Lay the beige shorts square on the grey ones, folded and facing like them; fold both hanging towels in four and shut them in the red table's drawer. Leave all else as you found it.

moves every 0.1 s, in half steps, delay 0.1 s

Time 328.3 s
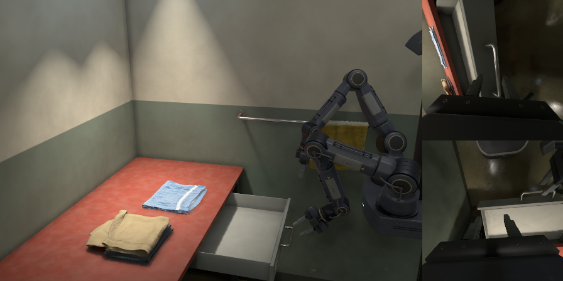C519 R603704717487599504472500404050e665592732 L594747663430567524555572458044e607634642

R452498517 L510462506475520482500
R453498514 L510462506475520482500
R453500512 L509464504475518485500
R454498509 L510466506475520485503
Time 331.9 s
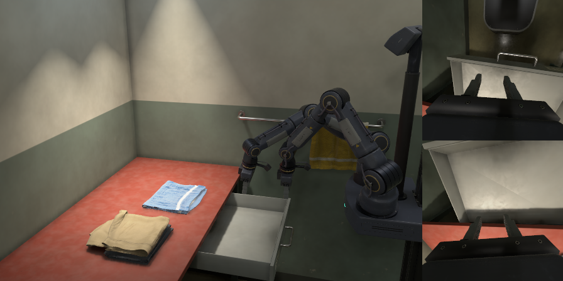C519 R531714697491597521471517406050e605624705 L578714682505598517473518405050e613594643

B559516499
B562516499
B567517499
B568518499
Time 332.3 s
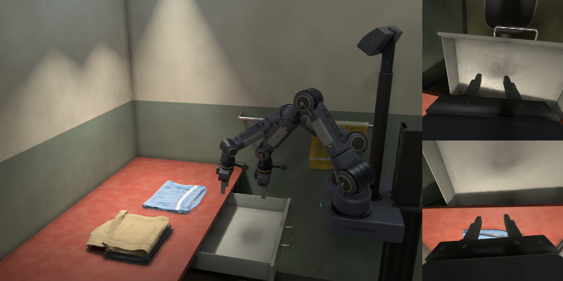C519 R504714698491597521471517406050e578624706 L550714683505598517473518405050e586594643

B568518500
B569518500
B569518499
B568518499
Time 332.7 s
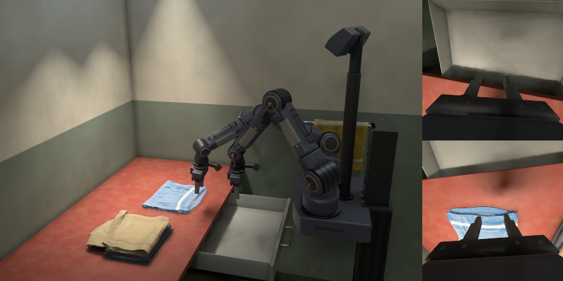C519 R474714698491597521470517406050e548624706 L520714684505598517473518405050e556594644

B567518499
B564517500
B559516499
B556515499
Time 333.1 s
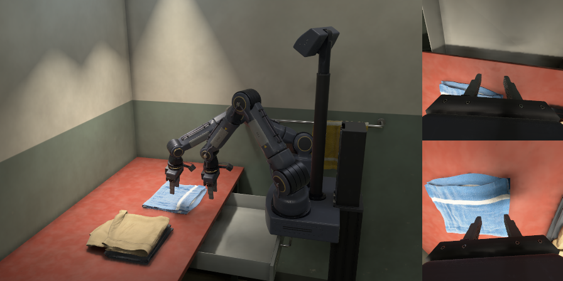C519 R446714699492597521470517406050e520624707 L492714684505598517473518405050e528594645

B550513499
B544512500
B538510500
B533509500
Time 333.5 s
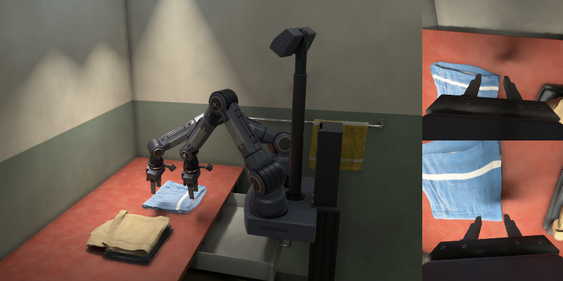C519 R426714700491597521470517406050e500624708 L472714685505598517472518406050e508594645

B526507500
B519505500
B511503500
hold
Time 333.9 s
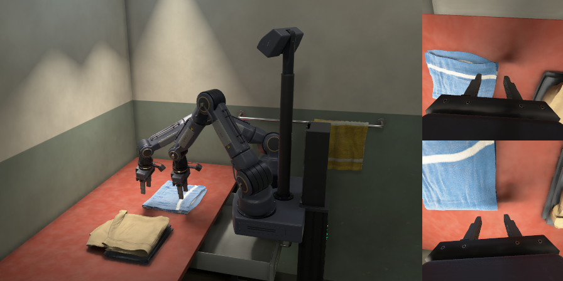C519 R417714700492597521470517406050e491624708 L463714685505598517472518406050e499594645

hold
hold
hold
hold
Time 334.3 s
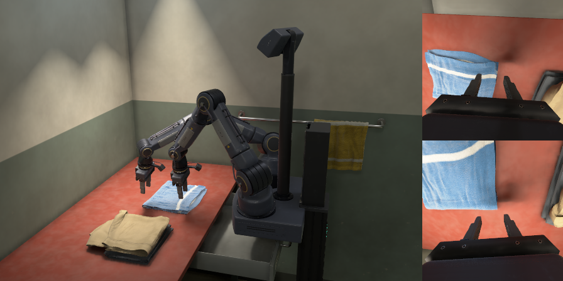C519 R417714700491597521470517406050e491624708 L463714685505598517472518406050e499594645

hold
hold
R503510501499500498500 L503510501
R504524502 L501524502
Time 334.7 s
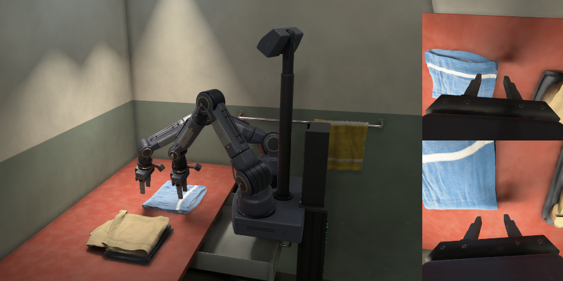C519 R417715700492598520470517406050e490625708 L463715685505598517472518406050e498594646

R505538504500500496500 L501540502
R508548505499500494500 L502548503500500500503
R507554503498500492500 L502554503
R505554501498500492500 L502554503
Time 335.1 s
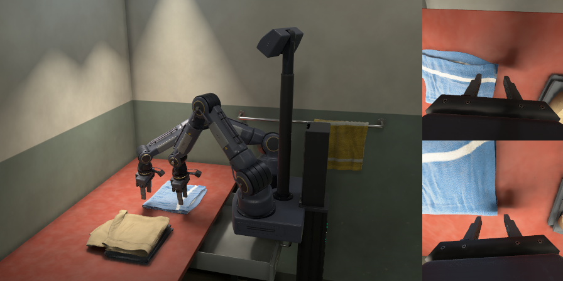C519 R418724701496598519471517406050e488631708 L463724686505598517472518406050e493600650

R505554501499500494500 L503554501
R504552500498500497500 L502552499
R502542499 L502542499
R502532499 L503532501
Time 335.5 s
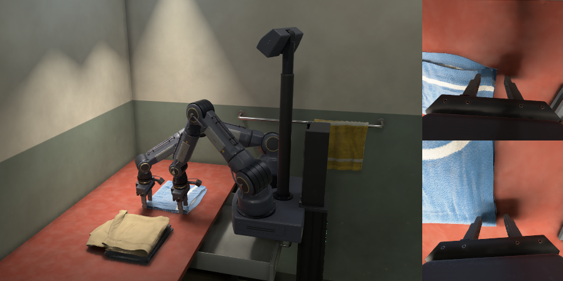C519 R418735701500598518472517406050e485640708 L463736686505598517472518406053e487608653

R503516501 L501516502
hold
hold
R503502505500500500494 L502502503500498500491
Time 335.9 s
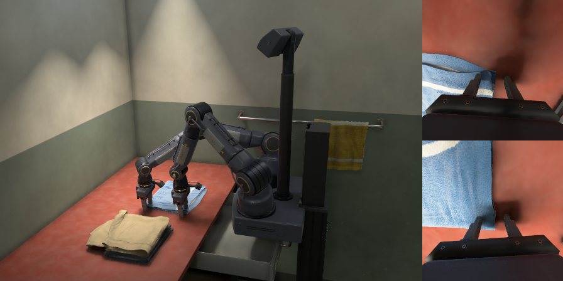C519 R418737701499598518472517406050e485641708 L463737686505598517472517405053e486609653

R504502507500500500487 L504502507500498500484
R504502511 L503502510
R505504513502500499480 L505504513502502499478
R505502513 L504502511
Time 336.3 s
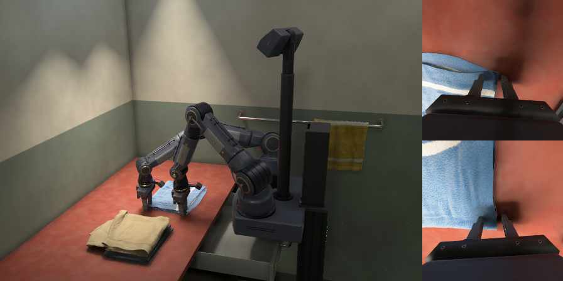C519 R418738702499598517472517406031e485641709 L463738688505599516473517405031e487610655

R505502509502500499494 L504500507501500502494
R505502509 L504502507
R506502506500500500495 L505502504500500500496
R504502507 L503500505
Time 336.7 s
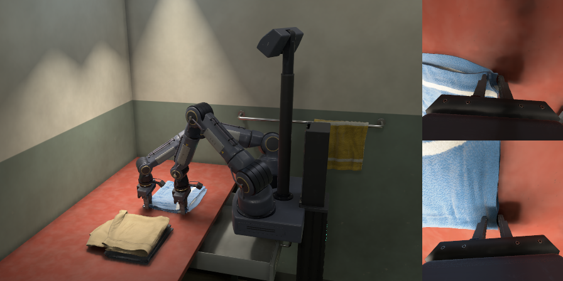C519 R419738704500598518472517406020e485640710 L464738689505598517473517405021e487610655

R503502505500500500495 L503502505500500500494
R504502507 L504502507
R504502507500500500494 L503502505500500500495
R504502507 L503500505
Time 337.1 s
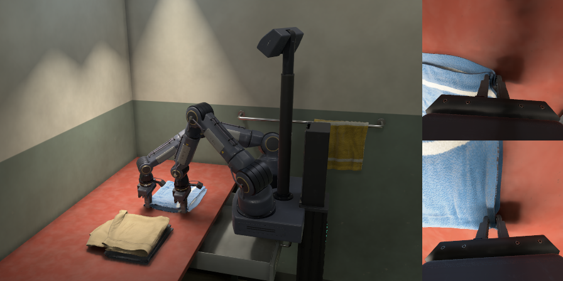C519 R419738705500598518472517406013e485640710 L464738690505598517473518405011e487610656

R504502507500500500493 L505500504498500501495
R506500506500500500493 L505500504498500501495
R505500504500500500495 L505502504
R502502503500500500495
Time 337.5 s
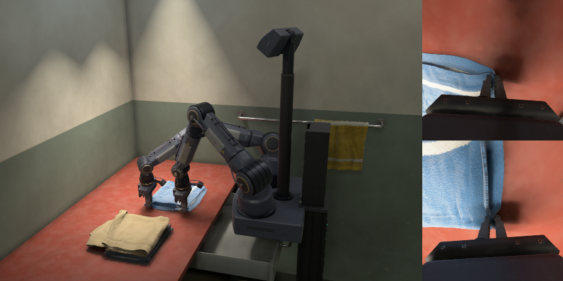C519 R420738706500598518472517406010e485639711 L464738691504599517473517405007e488610657

R502502503500500500495
hold
hold
R503488501 L504488500
R503472501498500501500 L504472500
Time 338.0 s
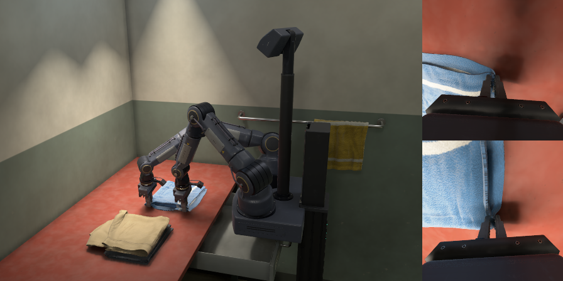C519 R420737706500598518472517406010e485639711 L465737692504599517473517405007e489609657

R503454501495498503500 L504454500
R503442501493498504500 L507442500
R504434502492500502500 L508436502
R507434503492500502500 L509436504
